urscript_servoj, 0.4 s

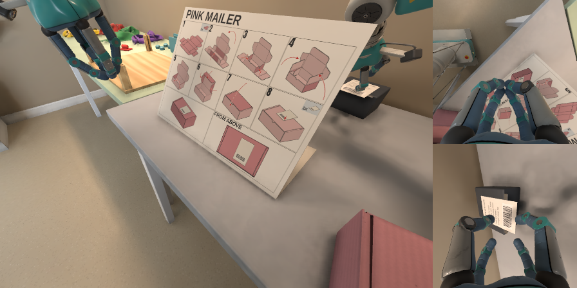R joints 73 48 -87 71 -129 75 151, 622 -400 921, 36 -51 -78, 27 86 -43, 50, tips 0 -32 123, 32 0 123, 0 31 123, -31 0 123. L joints 67 51 -59 104 -102 82 107, 488 176 993, 16 -17 -97, 73 69 1, 4, tips 0 9 123, 9 0 124, 0 -9 123, -9 0 123. Torso joints 501. Base. Head -2 42. Camera 160 -3 1102, 75 -3 -66, -4 -100 0
servoj([1.2793, 0.8383, -1.5184, 1.2392, -2.2441, 1.3038, 2.6336]) # right
rq_move(154) # right
set_thumb([0.000, -0.032, 0.123]) # right
set_index([0.032, 0.000, 0.123]) # right
set_middle([0.000, 0.031, 0.123]) # right
set_ring([-0.031, 0.000, 0.123]) # right
servoj([1.1615, 0.8981, -1.0376, 1.8098, -1.7867, 1.4252, 1.8598]) # left
rq_move(247) # left
set_thumb([0.000, 0.009, 0.123]) # left
set_index([0.009, 0.000, 0.124]) # left
set_middle([0.000, -0.009, 0.123]) # left
set_ring([-0.009, 0.000, 0.123]) # left
set_torso([0.501])
set_base([0.000, 0.000, 0.0000])
set_head([-0.0402, 0.7251])

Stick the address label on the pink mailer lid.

servoj([1.2318, 0.7987, -1.5465, 1.1901, -2.3270, 1.2602, 2.6850]) # right
rq_move(163) # right
set_thumb([0.000, -0.029, 0.123]) # right
set_index([0.029, 0.000, 0.123]) # right
set_middle([0.000, 0.028, 0.123]) # right
set_ring([-0.029, 0.000, 0.123]) # right
rq_move(248) # left
set_thumb([0.000, 0.008, 0.123]) # left
set_index([0.008, 0.000, 0.124]) # left
set_middle([0.000, -0.008, 0.123]) # left
